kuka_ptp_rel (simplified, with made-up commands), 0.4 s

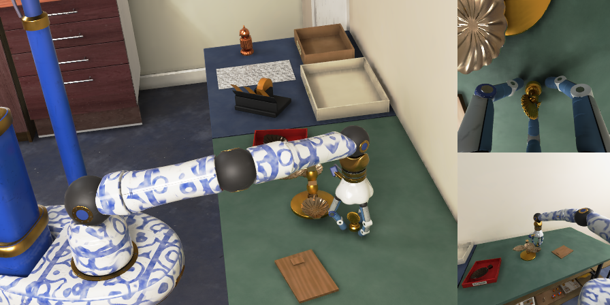R joints -7 76 61 52 119 -77 -140, 606 306 15, 0 0 -100, 98 20 0, 42, tips 0 -27 147, 26 15 147, -26 15 147. Torso joints 516. Base. Camera 806 -1113 1159, -29 80 -53, 96 28 -10

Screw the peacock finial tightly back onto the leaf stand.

PTP_REL {A1 -0.01, A2 0.06, A3 -0.02, A4 -0.07, A5 -0.01, A6 0.01, A7 -0.04}
GRIP(21.8)
SET_thumb({thumb_x 0.0, thumb_y 4.0, thumb_z -0.3})
SET_index({index_x -5.5, index_y -3.4, index_z 0.1})
SET_middle({middle_x 5.3, middle_y -3.0, middle_z 0.1})
